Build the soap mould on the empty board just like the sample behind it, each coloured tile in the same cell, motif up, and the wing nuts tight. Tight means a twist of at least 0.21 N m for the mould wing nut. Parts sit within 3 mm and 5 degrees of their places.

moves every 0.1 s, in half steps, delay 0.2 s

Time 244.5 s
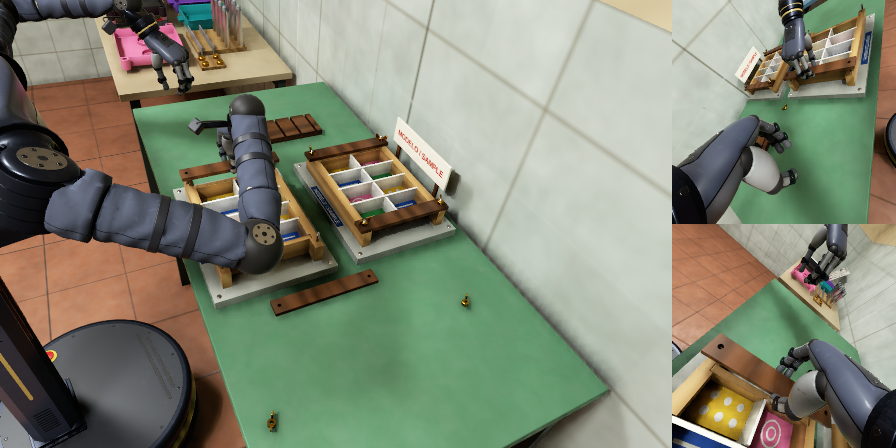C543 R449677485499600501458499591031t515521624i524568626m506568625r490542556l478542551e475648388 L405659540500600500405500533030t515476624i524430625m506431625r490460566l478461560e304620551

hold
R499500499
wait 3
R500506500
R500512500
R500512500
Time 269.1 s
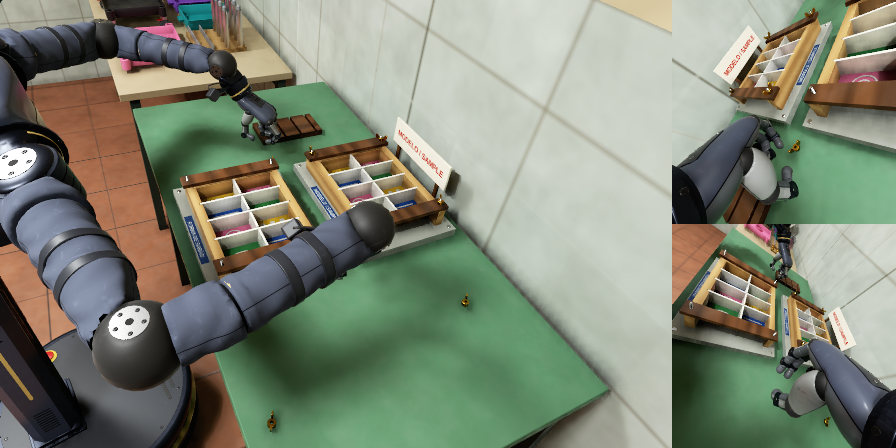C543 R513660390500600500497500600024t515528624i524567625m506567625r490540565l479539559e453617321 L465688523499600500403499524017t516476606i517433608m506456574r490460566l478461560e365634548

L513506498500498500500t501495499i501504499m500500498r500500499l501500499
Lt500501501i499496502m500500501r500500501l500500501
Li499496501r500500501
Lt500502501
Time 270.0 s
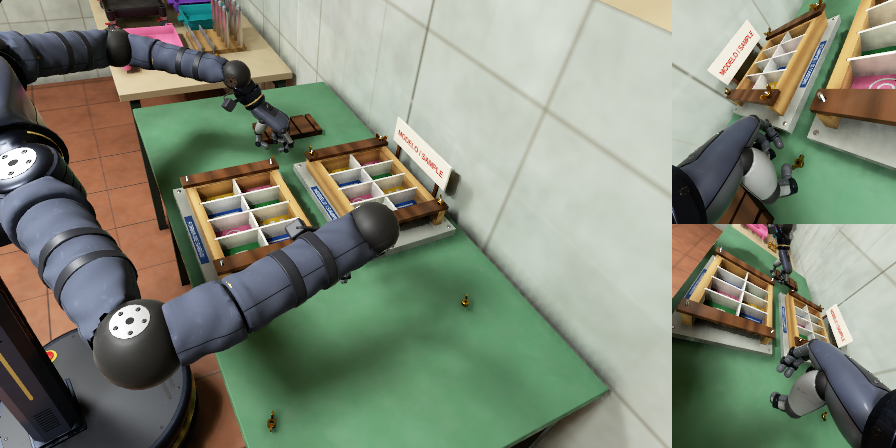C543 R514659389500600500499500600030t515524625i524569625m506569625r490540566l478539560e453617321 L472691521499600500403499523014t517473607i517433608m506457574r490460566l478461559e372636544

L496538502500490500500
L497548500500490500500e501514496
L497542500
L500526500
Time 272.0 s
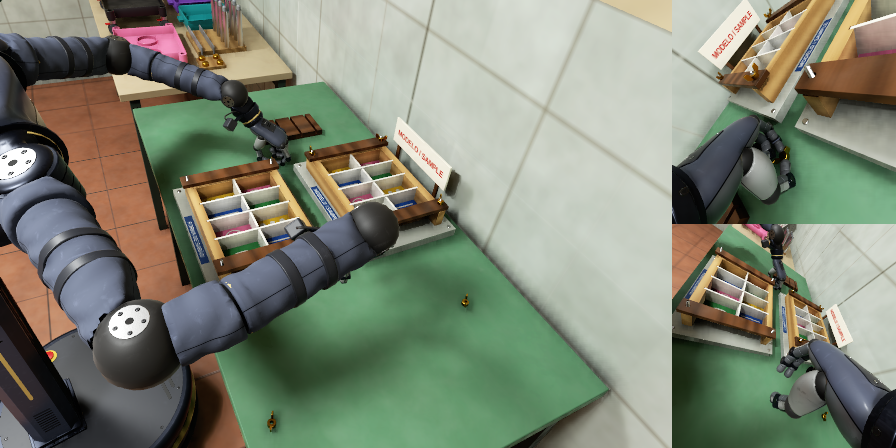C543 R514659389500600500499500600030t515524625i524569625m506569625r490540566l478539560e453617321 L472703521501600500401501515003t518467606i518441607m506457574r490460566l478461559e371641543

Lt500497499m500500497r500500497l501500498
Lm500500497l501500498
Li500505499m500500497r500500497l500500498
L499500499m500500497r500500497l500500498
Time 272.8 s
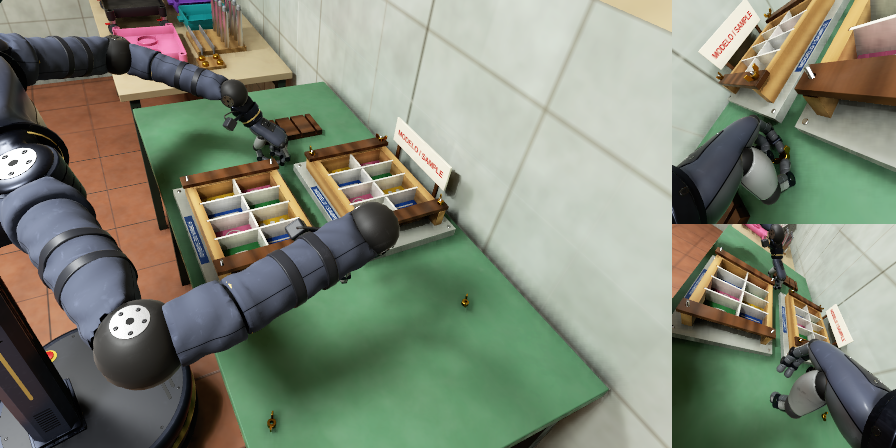C543 R514659389500600500499500600030t515524625i524569625m506569625r490540566l478539560e453617321 L471703521501600500401501515002t518466606i518442608m506456566r490460559l479460553e371641543

L501444484500508500500i501505497m500499498r500499499l500499499
L502432474500512500500
L503420462500516500500
L504412449500522500500r499499499l500499499e517456500
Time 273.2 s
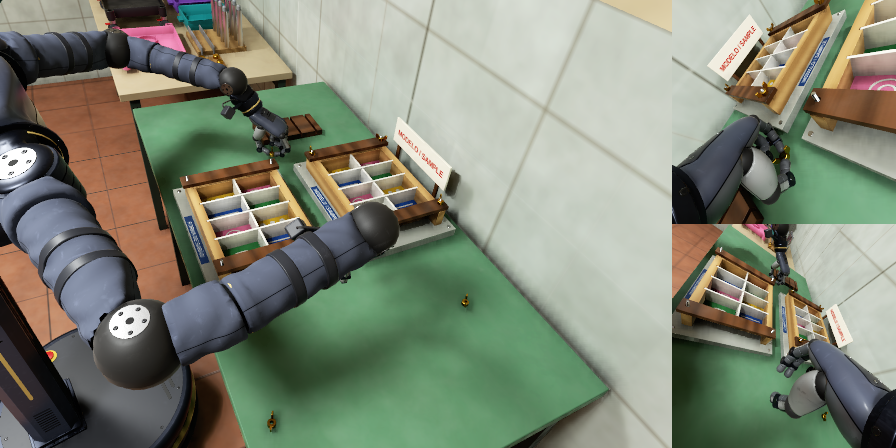C543 R514659389500600500499500600030t515524625i524569625m506569625r490540566l478539560e453617321 L472692518501600500402501519003t518466606i518442608m506456563r490459557l478459552e371638544

L505424436499528501500
L505446428499532501500
L504482435500528500500
L503512450500522500500
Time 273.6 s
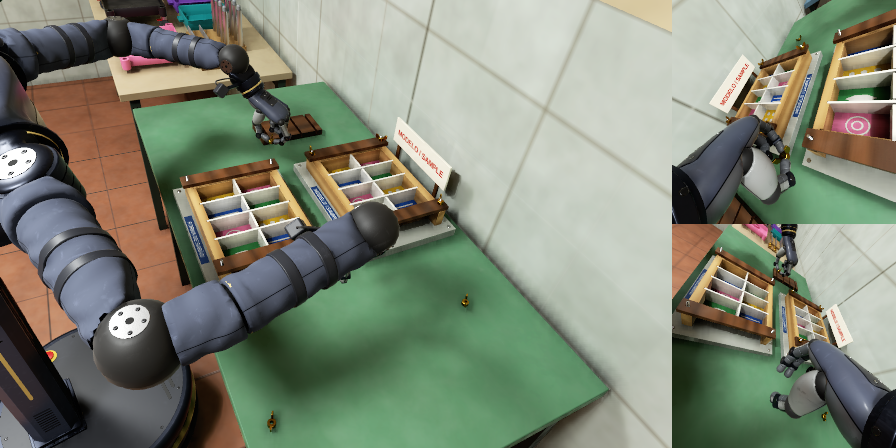C543 R514659389500600500499500600030t515524625i524569625m506569625r490540566l478539560e453617321 L472675506501600500407501536003t518466606i518442608m506455563r490458556l478458551e375630544

L502524469499514501500
L502522486
L501514496500502500500
L499504499
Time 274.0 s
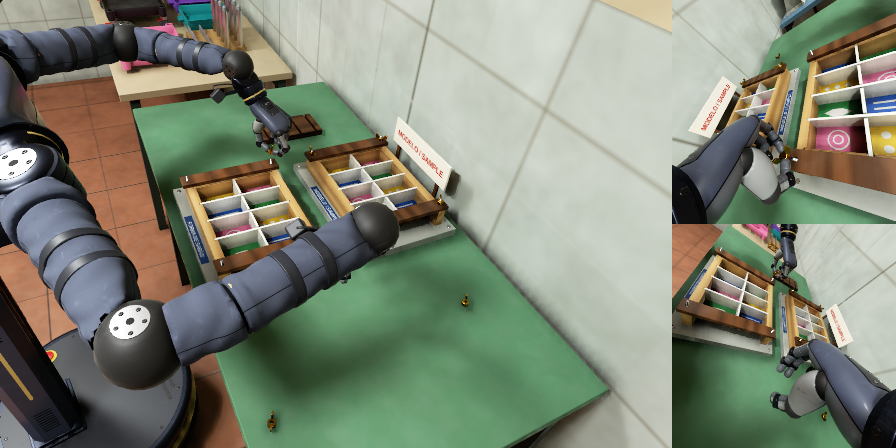C543 R514659389500600500499500600030t515524625i524569625m506569625r490540566l478539560e453617321 L473677496500600500413500549003t518466606i518442608m506455563r490458556l478458551e379631540

hold
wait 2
L499506501
L497512503
L499512501
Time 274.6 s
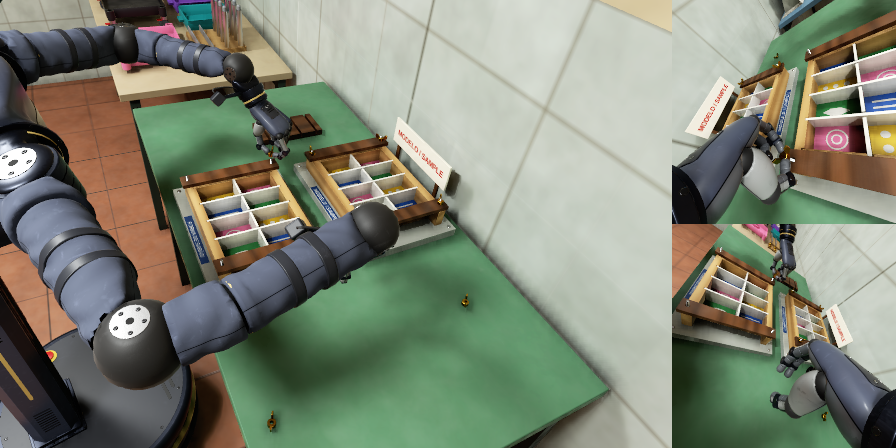C543 R514659389500600500499500600030t515524625i524569625m506569625r490540566l478539560e453617321 L473678496500600500413500550003t518466606i518442608m506455563r490458556l478458551e380632540

L500508500
L500504500
L499502501
L499504501
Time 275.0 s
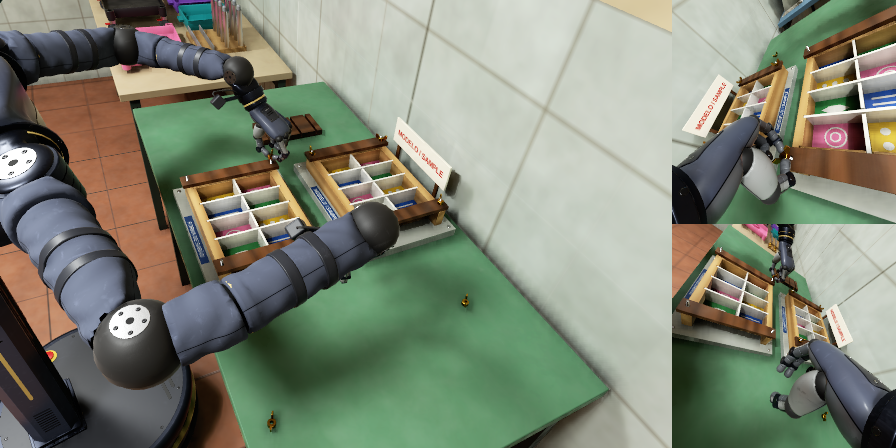C543 R514659389500600500499500600030t515524625i524569625m506569625r490540566l478539560e453617321 L473681496500600500413500550003t518466606i518442608m506455563r490458556l478458551e379633540

L499506501
hold
hold
hold
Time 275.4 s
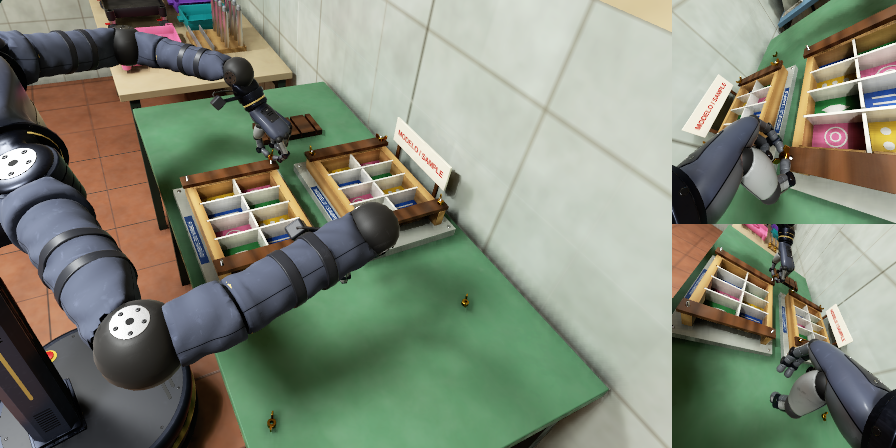C543 R514659389500600500499500600030t515524625i524569625m506569625r490540566l478539560e453617321 L473681496500600500413500550003t518466606i518442607m506455563r490458556l478458551e379633540

hold
Lt499497499r500499500
hold
hold
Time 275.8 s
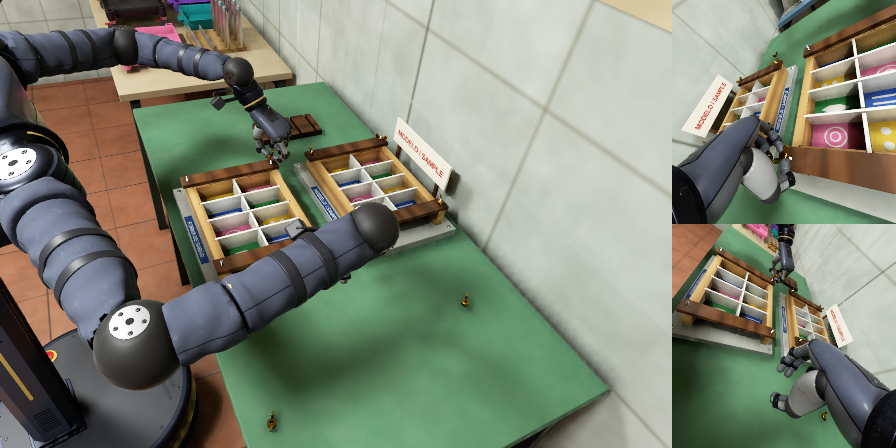C543 R514659389500600500499500600030t515524625i524569625m506569625r490540566l478539560e453617321 L473681496500600500413500550003t518466606i518442607m506455563r490458556l478458551e379633540

hold
L499504501
L500508500
L500510500
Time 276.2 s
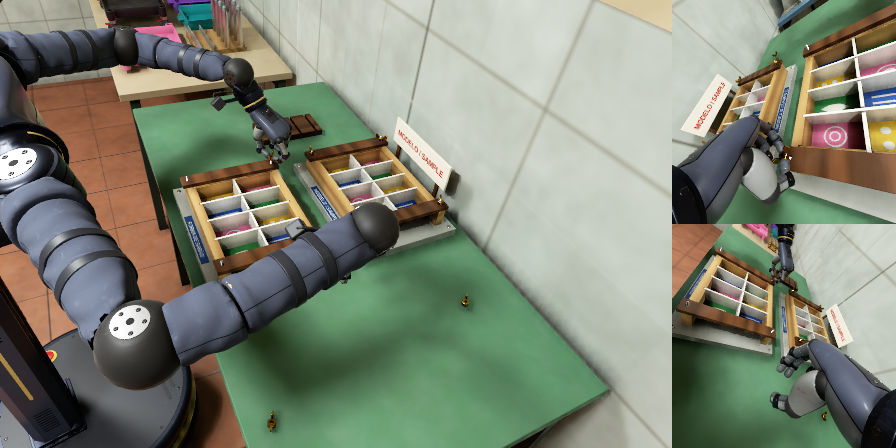C543 R514659389500600500499500600030t515524625i524569625m506569625r490540566l478539560e453617321 L473681496500600500413500550003t517466606i518441608m506455563r490457556l478458551e379633540

L499508501
L499504501
hold
hold
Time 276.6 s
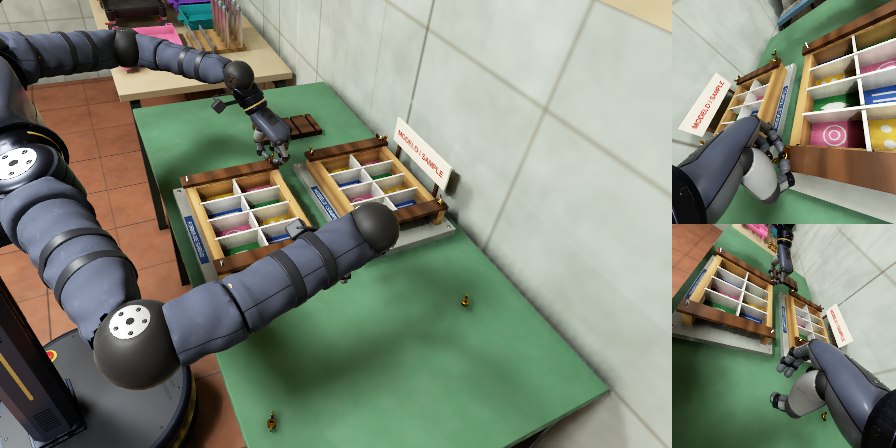C543 R514659389500600500499500600030t515524625i524569625m506569625r490540566l478539560e453617321 L473683496500600500413500550003t517466606i518441608m506455563r490457556l478458551e379634540

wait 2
L499502501t500499500i501503499
Lt501500500i500501500
Lt500502500i500499500
Lt500503501i500497500
Lt499504500i499496500
Lt500504500i499494500m500501503r500501502l500501501
Lm500501506r500500504l501502505
Lm500500507r500501504l500501503
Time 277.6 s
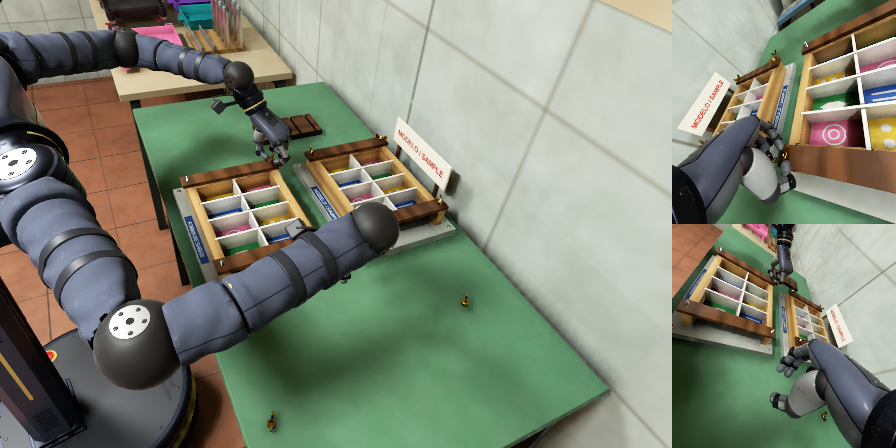C543 R514659389500600500499500600030t515524625i524569625m506569625r490540566l478539560e453617321 L473684497500600500413500550008t517470607i518438608m506455563r490457556l478458551e379634540

Lm500500506r500503504l501502505
Lm500500505r500502504l500500503
Lm500500504r500502503
Lr500500502l500500502
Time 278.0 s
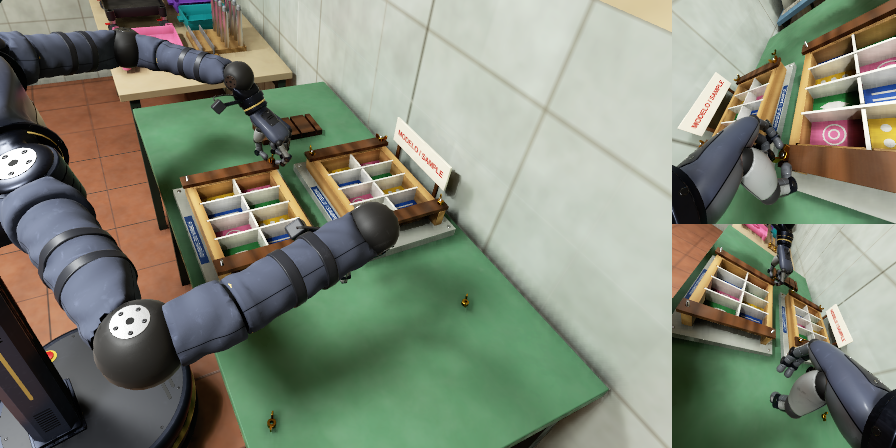C543 R514659389500600500499500600030t515524625i524569625m506569625r490540566l478539560e453617321 L473683497500600500413500550012t517472606i517434608m506456570r490459561l478460555e379634540

Lm500500502r500500502
Rt500499500i500502501
Rt500491501i499511502m499492496 Lm499500502r500500502l501500501
Rt499479502i496523502m499481479
Rt500471499i494528499m500476461 Ll501501501
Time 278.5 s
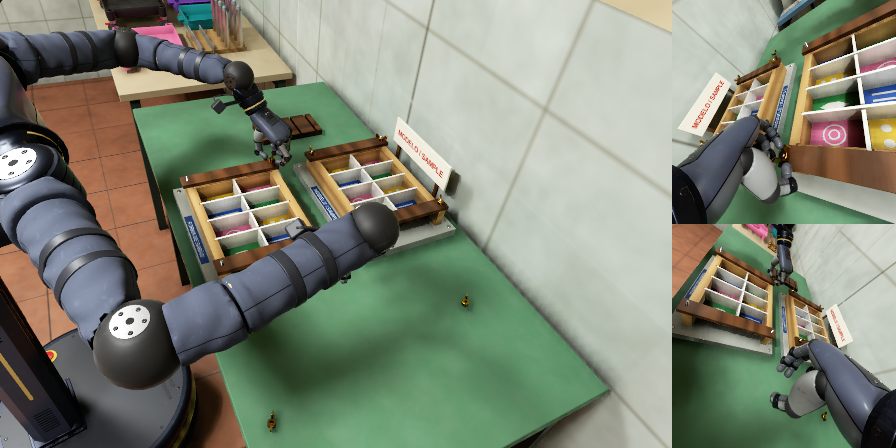C543 R514659389500600500499500600031t515524625i524571626m506569625r490540566l478539560e453617321 L473683497500600500413500550012t517472607i517434608m506457574r490460565l478460559e379634540

Rt500473497i494524496m500485459
Ri498513497
Ri497506498m501500489
Rm500500496 Lm501500500
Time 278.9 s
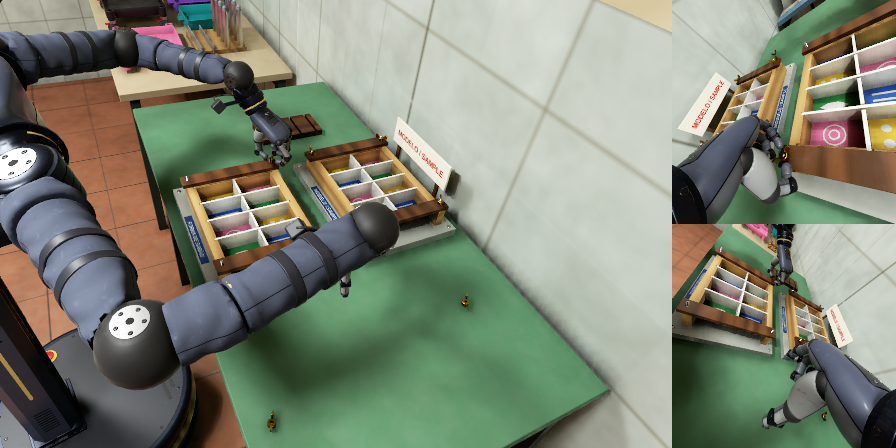C543 R514659389500600500499500600066t515492624i517603625m506544581r490540566l478539560e453617321 L473683496500600500413500550012t517472607i517433608m506457575r490460566l479461560e379634540

hold
R496504493500504500500t500508502i499492502 L499488501
R488514478500514500500t500511502i500488502 L497462500
R479524461500524500500t500514501i500488501 L482442510500498500500e483468517
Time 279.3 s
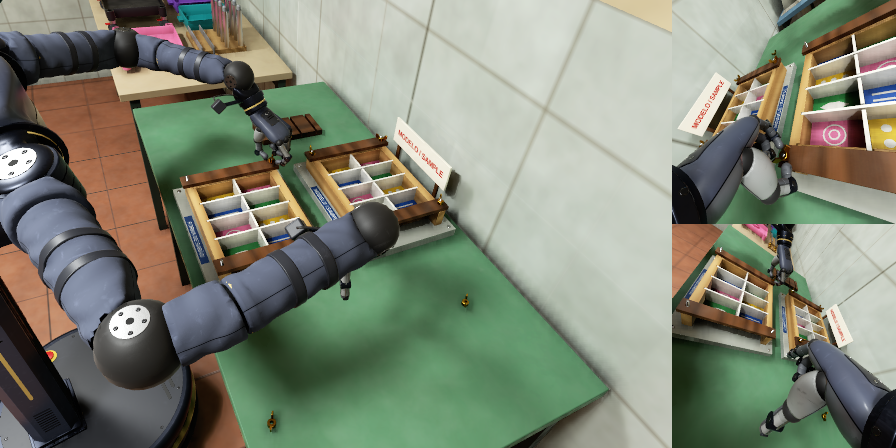C543 R514659389500600500499500600072t515488623i515606624m506544574r490540566l478539560e453617321 L473683497500600500413500550012t517472607i517433608m507456575r490460566l479461560e379634540

R472532446500532500500t500510497i500489494 L451440528500496500500e456462535
R467534439500536500500t500509493i500489489e427528455 L426452546500494500500m500500499
R466536437500536500500t500510486i501488483 L412468555500494500500
R467536439500538500500t501510485i501489488 L408478559500494500500
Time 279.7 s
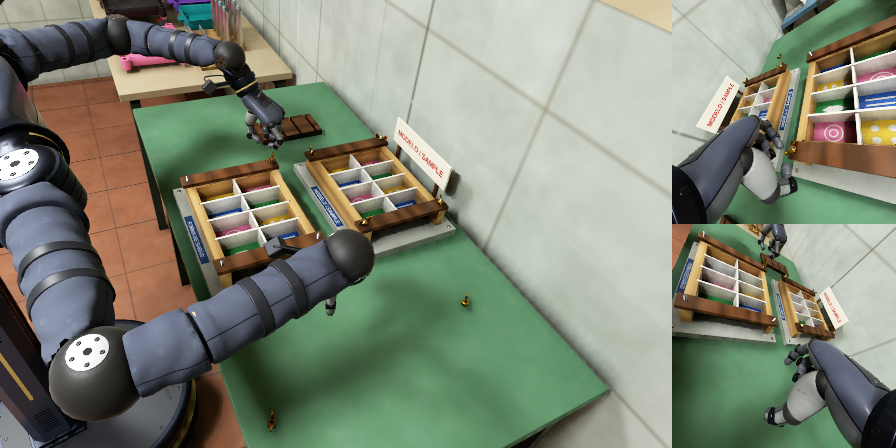C543 R509665379500600500519500598046t515504623i515587622m506544574r490540566l478539560e444620314 L466672501500600500412500548012t517472607i517433608m507456575r490460566l479461560e375628544

R467538436500538500500t501511489i501490494 L408484559500494500500
R467538436500538500500t501512495i501490499 L410484557499492501500
R467538436500538500500t501510498i501495500e423518479 L407482558499492501500
R467538436499536499500t501503499i501496499 L407484558499494501500
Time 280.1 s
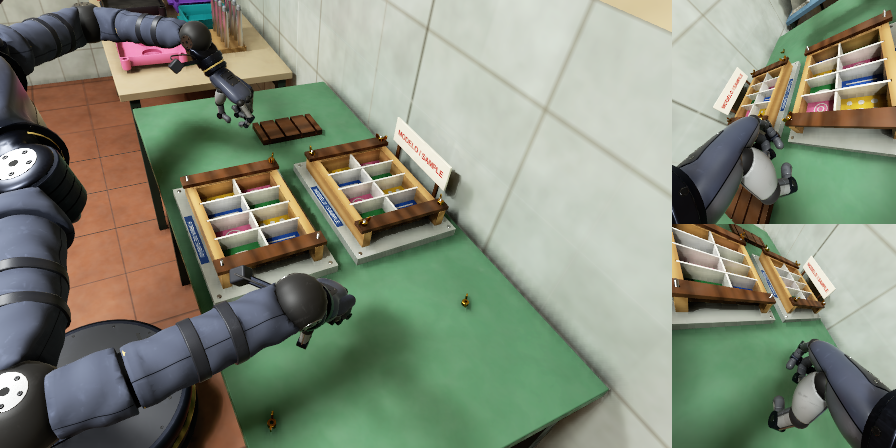C543 R502674365500600500547500588025t516518607i516573608m506544574r490540566l478539560e426625305 L446667514501600500410501543012t517472607i517433608m507456574r490460566l479461560e353626553

R469538437499536499500i500498500 L408484559499494501500
R467540439500538500500 L408484559501494501500e392482497
R466540437500538500500t500502500 L410484557501494501500
R470534441500534500500t500501500i501497499r500500499l500500499 L416484553499494501500
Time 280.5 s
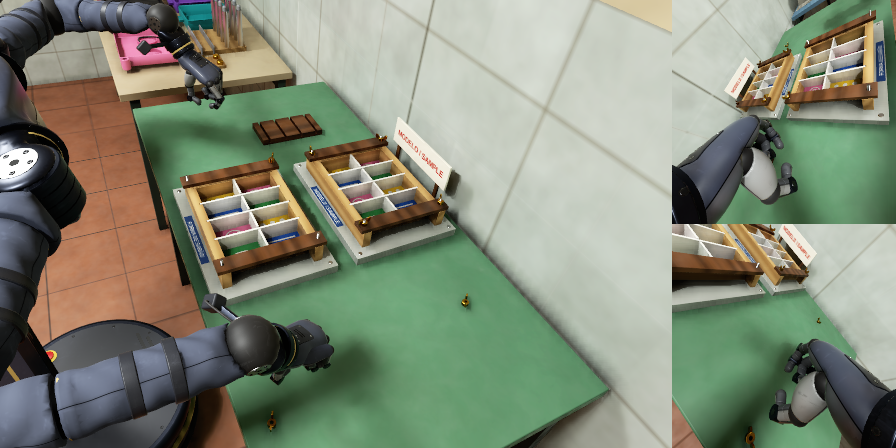C543 R494682351500600500570500571017t517524606i517568608m506544574r490540566l478539560e409627301 L425663527501600500408501538012t517472607i517433608m507456574r490460566l479461560e330625556

R475530451500528500500t500506498i501493497m500500498r500500497l500500498 L429486546499494501500
R483522462500522500500t500501500i500498499m501500500r500500499l501500500e468504502 L449490534
R488516475499516501500t500501501i499502501m500500501r500500501e479504502 L465494522500498503500
R494510486 L482498513
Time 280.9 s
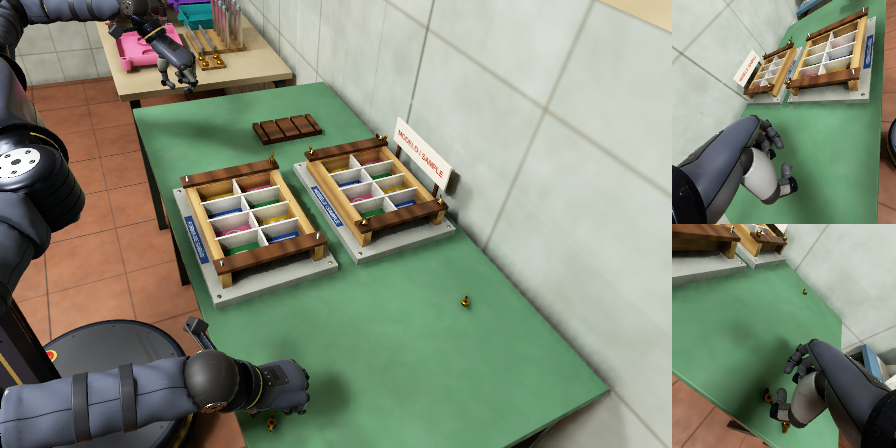C543 R488689339500600500585500552011t517527605i518563606m506544573r490540565l478539559e395627300 L408660538501600500406501534012t517472607i517433608m507456574r490460566l479461560e309621553

R498504496500502500500 L494498506500498500500
Ri500501500
hold
hold
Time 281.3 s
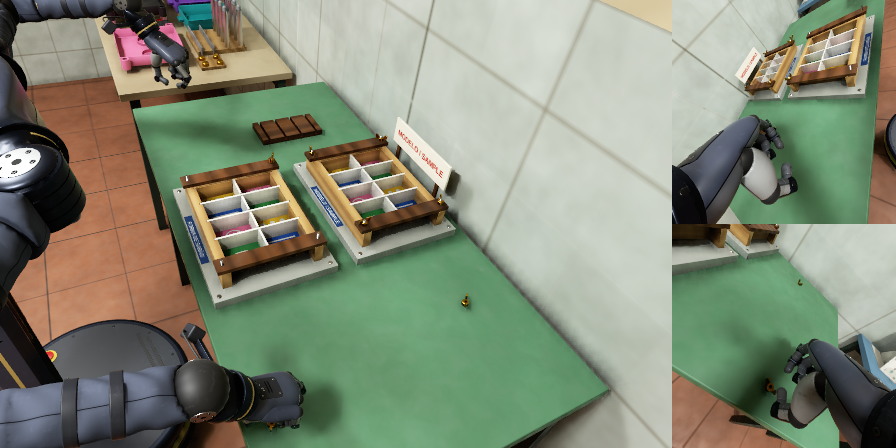C543 R487691337500600500588500547013t517527607i517566608m506544574r490540566l479539560e392628301 L405659540501600500405501533012t517472607i517433608m507456574r490460566l479461560e304621551

hold
R500526497
R498550496499498499500
R500552497
R500542500e511514503
R500528500e504512501
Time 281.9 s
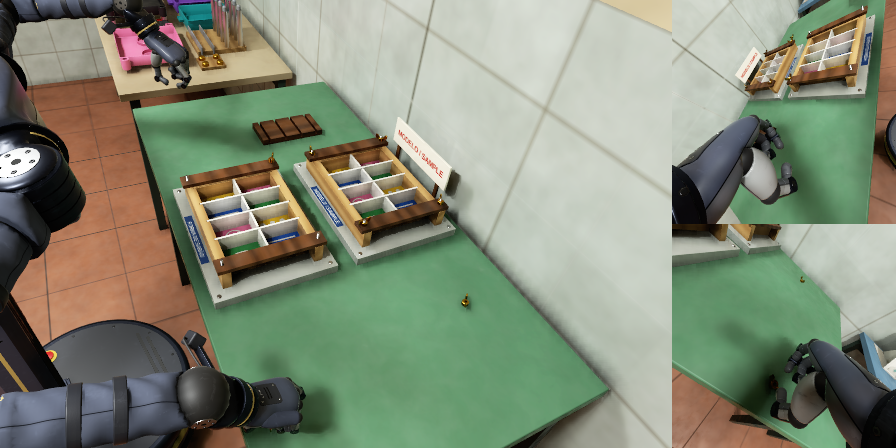C543 R487697336500600500588500548013t517527607i517567608m506544574r490540566l479539560e393629301 L405659540501600500405501533012t517472607i517433608m507456574r490460566l479461560e304621551

R500516500e504508501
hold
R499504499 L500500500
hold
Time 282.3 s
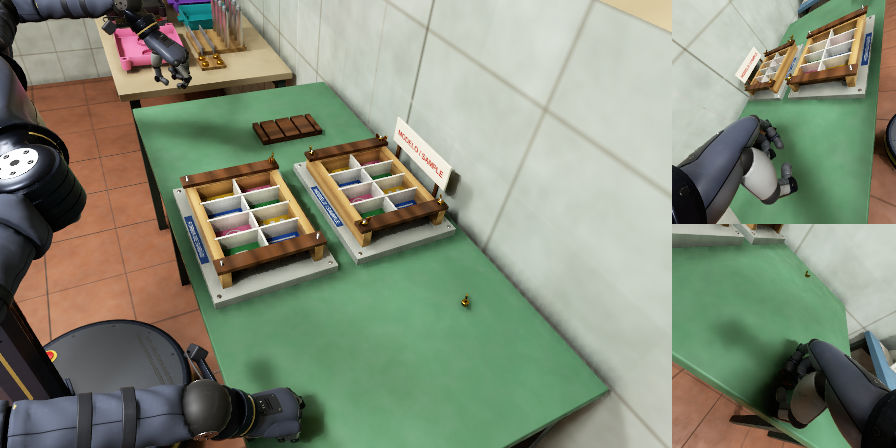C543 R487703336500600500588500548013t517527607i517567607m506544574r490540566l479539560e394631301 L405659540500600500405500533012t517472607i517433608m507456574r490460566l479461560e304620551

Rt500505500i500496501
hold
Ri500495501
Ri501495500
Ri501495500
